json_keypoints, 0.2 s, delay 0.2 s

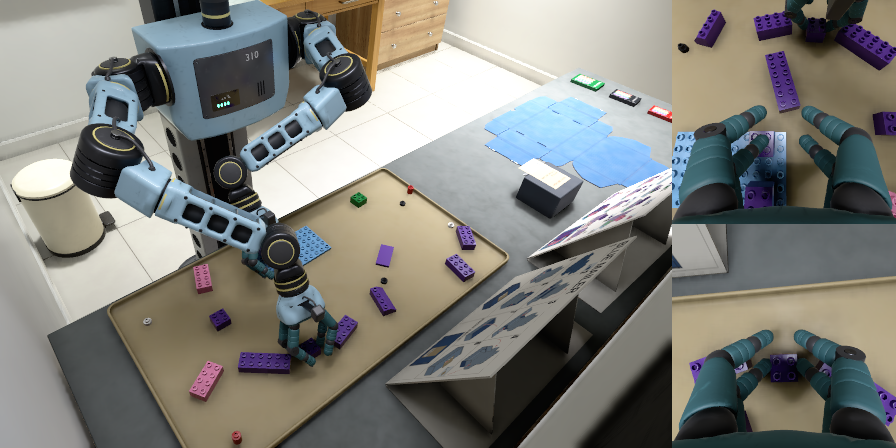R 641 -187 38, 50 -3 -87, -8 -100 -1, 20, tips 19 -18 131, 19 18 131, -19 21 132, -19 -21 132. L 442 -134 57, 62 3 -78, 2 -100 -2, 35, tips 19 26 131, 19 -26 131, -19 -25 131, -19 26 131. Base. Camera 987 -468 805, -53 48 -70, 64 77 4
{"right": {"points": [581.6, -183.1, 141.6, 643.0, -167.0, 37.7, 639.6, -207.1, 37.3], "thumb": [18.6, -18.4, 130.9], "index": [18.6, 18.1, 130.7], "middle": [-18.6, 20.9, 131.6], "ring": [-18.6, -21.4, 131.7]}, "left": {"points": [367.3, -137.6, 150.8, 442.9, -162.1, 56.7, 441.7, -106.6, 57.6], "thumb": [18.6, 25.8, 131.0], "index": [18.6, -25.9, 131.2], "middle": [-18.6, -25.3, 131.0], "ring": [-18.6, 25.7, 131.0]}, "base": [0.0, 0.0, 0.000]}

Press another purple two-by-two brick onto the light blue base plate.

{"right": {"points": [581.3, -183.0, 142.4, 642.7, -166.7, 38.6, 639.3, -207.2, 38.2], "thumb": [18.6, -18.2, 130.5], "index": [18.6, 18.4, 130.8], "middle": [-18.6, 0.0, 123.6], "ring": [-18.6, 0.8, 123.8]}, "left": {"points": [366.2, -135.0, 156.8, 442.2, -160.7, 63.3, 441.0, -104.9, 63.6], "thumb": [18.6, 25.9, 131.5], "index": [18.6, -26.2, 131.2], "middle": [-18.6, -26.6, 131.2], "ring": [-18.6, 26.1, 131.1]}, "base": [-0.2, -0.1, 0.000]}
